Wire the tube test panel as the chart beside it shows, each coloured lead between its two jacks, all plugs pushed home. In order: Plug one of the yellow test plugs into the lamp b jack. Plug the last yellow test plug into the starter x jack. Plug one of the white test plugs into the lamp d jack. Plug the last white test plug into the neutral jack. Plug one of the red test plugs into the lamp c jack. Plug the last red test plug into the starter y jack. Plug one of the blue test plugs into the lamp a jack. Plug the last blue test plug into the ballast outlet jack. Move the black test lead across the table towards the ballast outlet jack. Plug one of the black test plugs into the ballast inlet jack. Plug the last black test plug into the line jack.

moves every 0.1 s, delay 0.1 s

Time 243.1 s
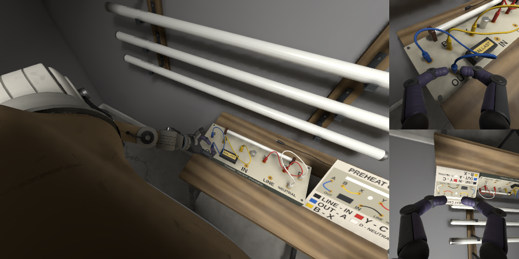C553 R620610226523577560407500536025t500479630i500521631e595566133 L519658347574561526537495407020t500519630i500482630e418587325 E546553

L483485494
L486482494t500502500i500497500
L498473498
L514465503501501499500t500502500i500498500
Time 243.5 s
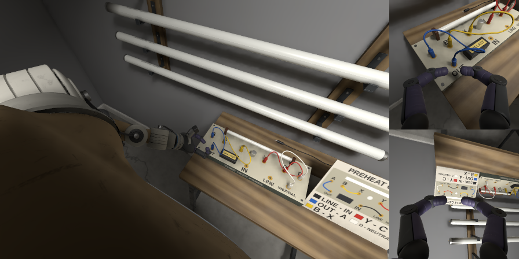C553 R620610226523577560407500536025t500479630i500521631e595567133 L513652345574561526537495407022t500520630i500481630e413581326 E546553

L530455507502502498500
L539450507502502498500
L545446506501503498500
L546447505501503498500
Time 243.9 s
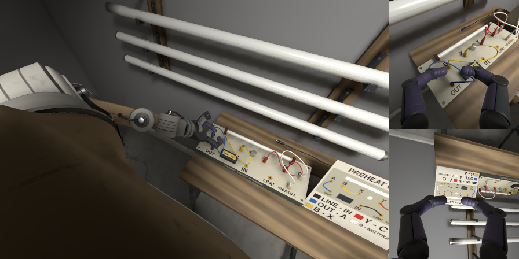C553 R620610226523577560407500536025t500479630i500521631e595567133 L526634347576559526535496406024t500521630i500480631e415578332 E546553

L547448503501503498500
L549448501502503497500e547500522
L549450498502503497500
L550451495502504498500e560502514
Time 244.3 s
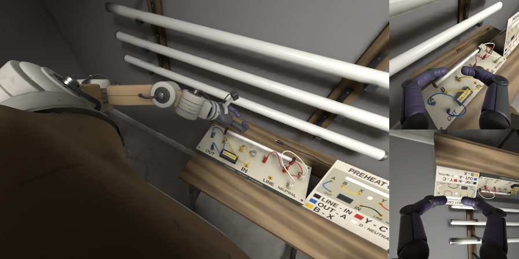C553 R620610226523577560407500536025t500479630i500521631e595567133 L546613348579556525531498405024t500521630i500480631e431579340 E546553

L549452491501504498500e569517497
L547454488501503498500e576524482
L545456485502503498500e579518476
L542459484502503498500e572503480
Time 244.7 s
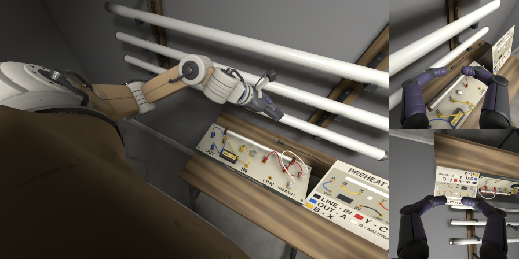C553 R620610226523577560407500536025t500479630i500521631e594567133 L566594345583552522527498404024t500521630i500480631e457585340 E546553

L532468485502502499500e553494486
L521478489501501499500e533492492
L510487494
hold
